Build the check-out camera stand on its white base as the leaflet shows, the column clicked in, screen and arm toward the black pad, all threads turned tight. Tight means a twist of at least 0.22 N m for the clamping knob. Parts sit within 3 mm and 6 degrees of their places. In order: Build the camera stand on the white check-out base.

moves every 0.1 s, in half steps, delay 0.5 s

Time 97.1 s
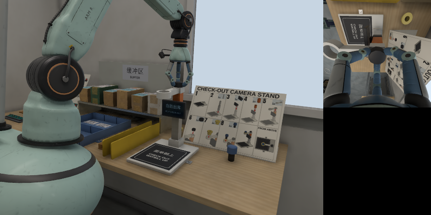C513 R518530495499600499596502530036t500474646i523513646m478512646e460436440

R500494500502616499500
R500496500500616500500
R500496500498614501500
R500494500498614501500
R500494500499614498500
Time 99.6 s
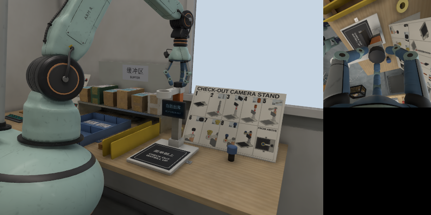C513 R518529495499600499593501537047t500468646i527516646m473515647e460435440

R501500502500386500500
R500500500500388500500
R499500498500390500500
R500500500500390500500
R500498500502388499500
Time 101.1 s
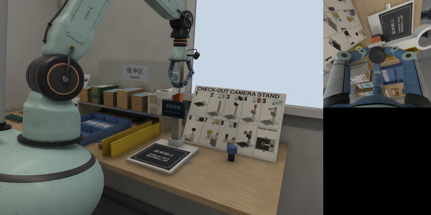C513 R518529496499600499404499470039t500472646i524515647m476514647e460435440

Rt500510497i486490494m515492494
R502500499
Rt500510496
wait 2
R501502502500544500500
R501502502500588500500
R502500499500602500500
R502500499500604500500
R500502500500604500500
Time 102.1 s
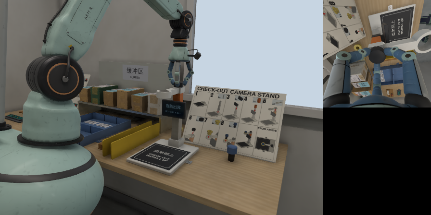C513 R518530495499600499405499470036t500474645i522514646m477513646e460435440

R500502500500608500500
R502500499498606501500
R502500499498606501500
R500502500500604500500
R500502500500608500500
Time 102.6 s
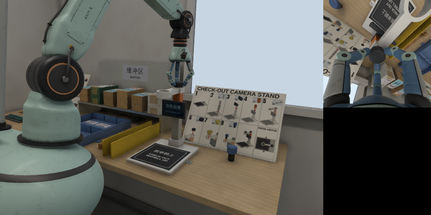C513 R518530496500600500418500557036t500474645i523513646m478513646e460435440

R500500500500606500500t500511496i484492493m512491494
R500500500500604500500
R500502500500606500500
R500502500500600500500
R500500500500582500500
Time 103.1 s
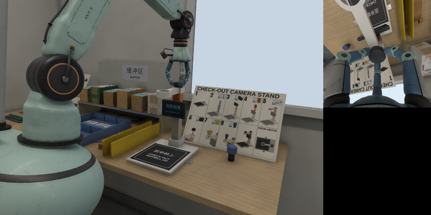C513 R518530496499600499506501600036t500474646i523512646m479513646e460436440

R500500500500560500500
R500502500500552500500
R500500500500548500500
R500500500500548500500
R500502503500548500500
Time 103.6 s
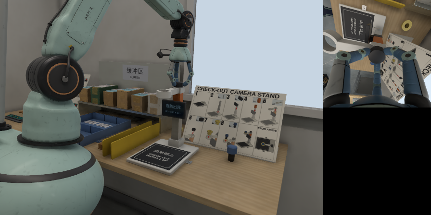C513 R518530495499600500583501557036t500473646i523513646m478513646e460436440

R500500503500548500500
R500500500500548500500
R500500500500550500500
R501500502500550500500
R501500502500548500500
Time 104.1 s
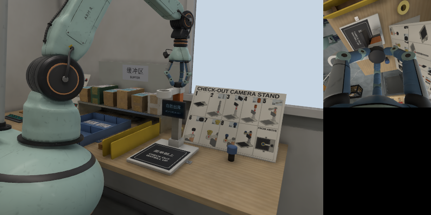C513 R518530495499600500599501512036t500473646i523513646m478513646e460436440

R501500502500548500500i486493494m513490494
R501500502500548500500
R501500502500548500500
R501500502500550500500
R501500502500548500500
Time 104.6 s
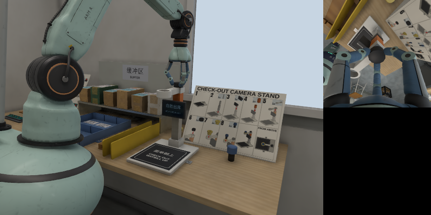C513 R518530495499600500594501466036t500473646i523513646m478513646e460436440

R501500502500548500500
R501500502500548500500
R501500502499550498500
R501500502499548498500
R501500502500536500500
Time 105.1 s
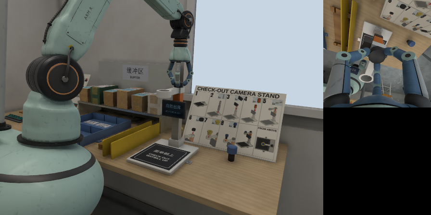C513 R518530495499600500569501428036t500473646i523513646m478513646e460435440

R501500502500524500500i484495494m511487494
R501502502500518500500
R501500502500518500500i483498494m510485494
R500500500500518500500
R500502500500518500500i483499494m510483493
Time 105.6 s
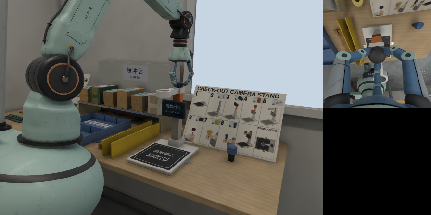C513 R518530495499600500534500406036t500474646i524511646m479515646e460435440

R500500500500500500500
Ri482501494m509482493
hold
hold
hold
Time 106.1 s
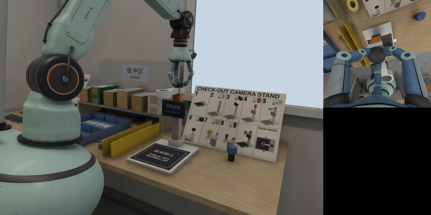C513 R518530495499600500518500402036t500474646i524510645m479515646e460435440

Rt500510496i487496495m512489494
R498498501t500505499i493500498m505494498
Rt500499500i501500500m500501500
Rt500497500i502501500m497501500
Rt500496500i503502500m496501500
hold
Rt500499500m498501500
Rt500499500i502502500m498501500
R502492499t500489501i510507501m491505500
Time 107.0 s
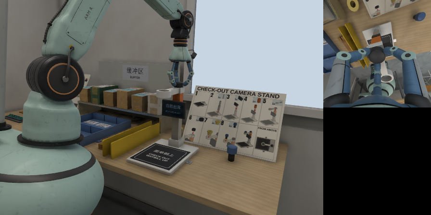C513 R518529496499600500522500402039t500472646i525512646m476515647e460435440

R500472500m491505500
R500458507500496500500
R498452521500490500500
R501458544500482500500
R502478569500468500500t500499500i501501500
R505504589498452501500
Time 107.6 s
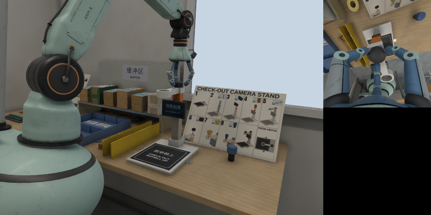C513 R518528496499600500522500402056t500464647i531517647m469518647e459435439

R509530601500440500500
R513556603503434500500
R515576594507434500500
R517588575512436499500
R519598561513438500500
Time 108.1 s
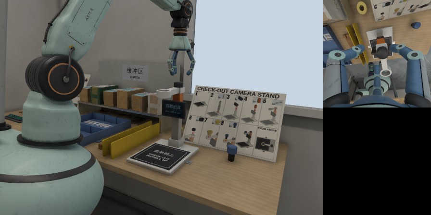C513 R519519507499600499540500408067t500458647i536520647m464521647e462440447

R515602546511450502500
R510594530511474502500
R505584516508490501500
R500570507
R499566506
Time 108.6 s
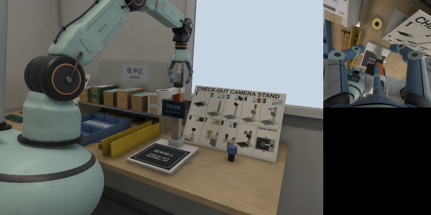C513 R522537532498600503586503449067t500458647i536521647m464521647e472458464

R498562507
R496562505
R496562505
R498562504
R499562506
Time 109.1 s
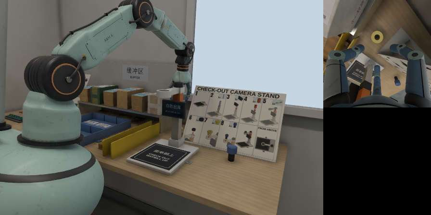C513 R524560538496600509593507465067t500458647i536521647m464521647e477468469

R498558507
R498546504
R498534501
R500518500
hold
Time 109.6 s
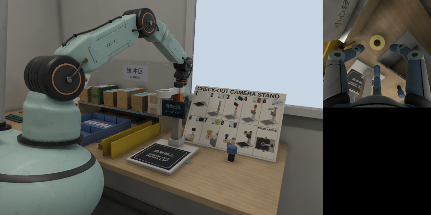C513 R523577540496600509593507465067t500458647i536521647m464521647e479476473

hold
R500500500
hold
hold
hold
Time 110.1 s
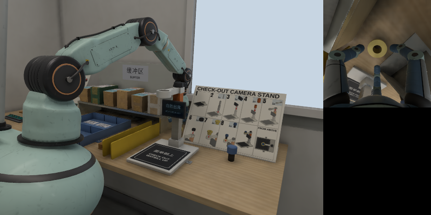C513 R523587541496600509593507465067t500458647i536521647m464521647e480480475

R498514501500498500500
R498528504
R498532504498498501500
R500526503
R500522500
R498516501t500505500i495498500m504497500
R498510501
Rt500505500i495497500m505497500
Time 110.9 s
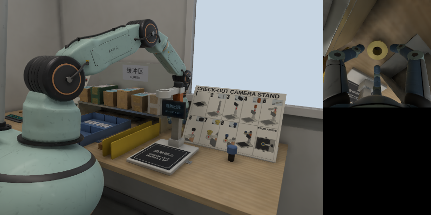C513 R523591541496600509594507466067t500458647i536521647m464521647e481484476

R500502500t500501500i499499500m501500500
R500502500t500505499i494496499m506497499
Rt500501500i499499500m501500500
Rt500505499i494497499m506497499
Rt500509498i489494497m511494497
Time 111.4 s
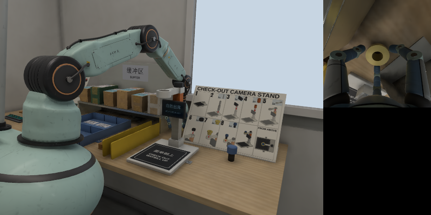C513 R522595541495600508594507466060t500462647i533519647m467519647e481487477

Rt500512497i485492495m515492495
R500498500t500509497i488493496m512493496
R502480499t500506498i491495497m509495497
R503460498t500505499i493496498m507496498
R504446495t500504499i494496498
R502440493t500505499i493496498
R502438493
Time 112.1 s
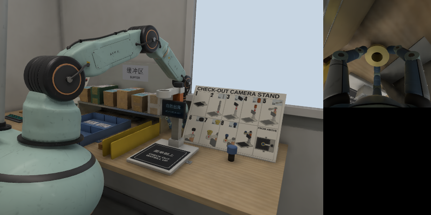C513 R522596541495600508594507466052t500466646i530517647m470517646e481487477

R502436496i492496498
R502436496
R504436495
R502438493
R502438493
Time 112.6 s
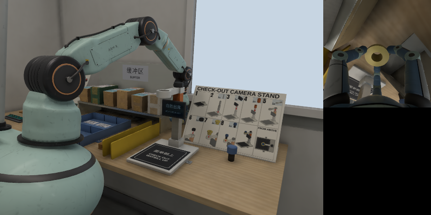C513 R523581540496600509594507466053t500465647i530517647m470517647e479478474

R502440496
R502442496
R501448494
R498450491
R488440481
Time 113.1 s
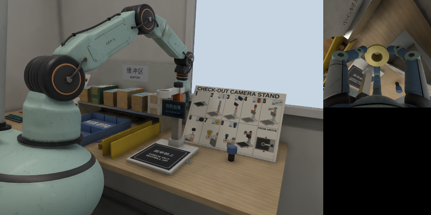C513 R524564539496600509594507466053t500465647i530517647m470517647e477469470

R480424470500502500500
R471410454500506500500
R467404442500512500500
R465408434498516501500
R463412425498518501500
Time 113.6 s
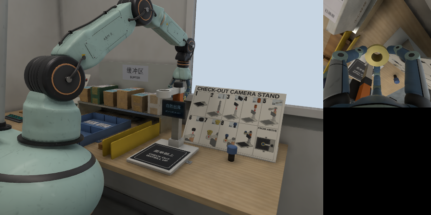C513 R523548536496600509594507466053t500465647i530517647m470517647e474461465

R463418415498520501500
R465428406498520501500
R466444398498520501500
R468460391498518501500
R473480385498514501500
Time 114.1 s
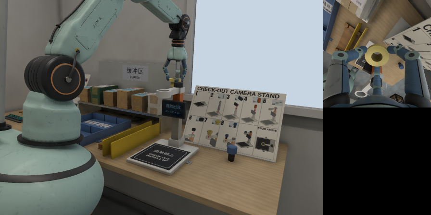C513 R514524520497599510589507456053t500465647i530517647m470517647e462441449

R478500384498510501500
R482518393
R489530408496502501500
R495538431
R498538454
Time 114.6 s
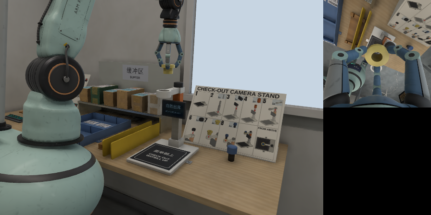C513 R505510492499599511581507441053t500465647i530517647m470517647e445427427

R499534476
R500528490
R502520499
hold
R500502500
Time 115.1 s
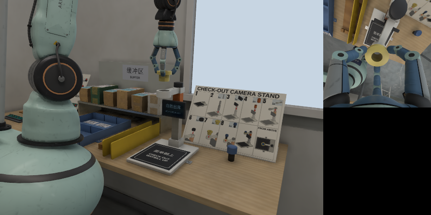C513 R502518470498600510579507439053t500465647i530517647m470517647e436424418

hold
hold
hold
R500502500
R500506500
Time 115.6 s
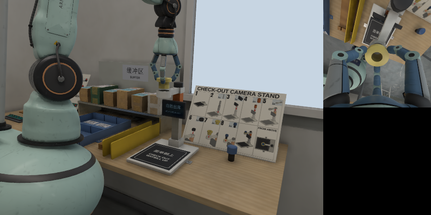C513 R502523469498600509579507439053t500465647i530517647m470517647e438424419

R500510500502500499500
R500510500
R500508500
R500508500
R500510500
R500510500
R501512502
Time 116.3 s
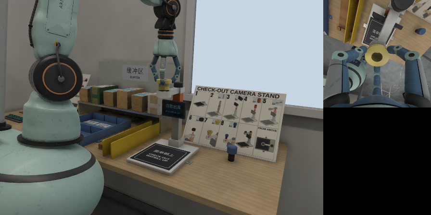C513 R502524469499600510579507439053t500465647i530517647m470517647e438425419

R501514502
R501514502i494496498m509497498
R501496502
Rt500503499i495498499m511497498
Rm511496497
